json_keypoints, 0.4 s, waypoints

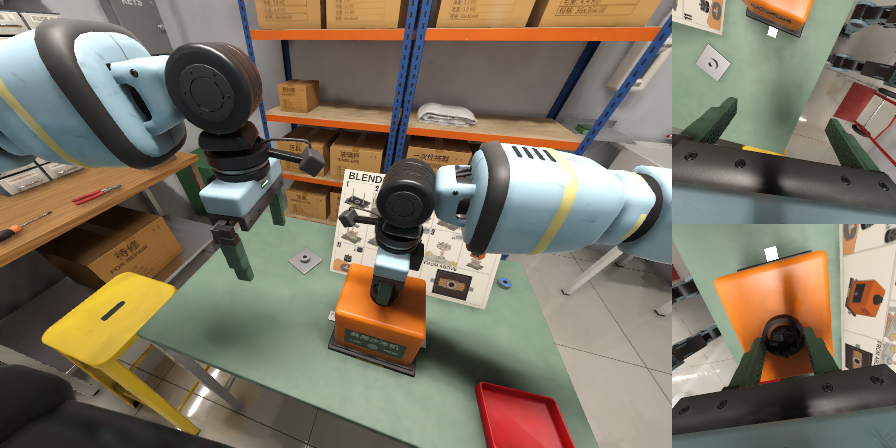R 454 -24 979, 0 0 -100, 100 -10 0, 47. L 410 177 1097, -1 0 -100, -100 -1 1, 110. Base. Head 12 40. Camera 188 17 1343, 75 15 -64, 20 -98 0
{"right": {"points": [453.6, -24.0, 1098.7, 420.4, -20.9, 978.6, 487.6, -27.5, 978.8]}, "left": {"points": [410.8, 177.0, 1217.4, 345.0, 177.1, 1097.9, 475.0, 177.9, 1097.0]}, "base": [0.0, 0.0, 0.000], "head": [0.201, 0.697]}

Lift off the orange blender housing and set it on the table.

{"right": {"points": [453.6, -24.1, 1098.9, 432.7, -22.1, 978.8, 475.4, -26.3, 979.0]}, "left": {"points": [410.7, 177.0, 1217.6, 344.9, 177.0, 1098.0, 474.9, 177.9, 1097.1]}, "base": [-0.2, -0.2, 0.000]}
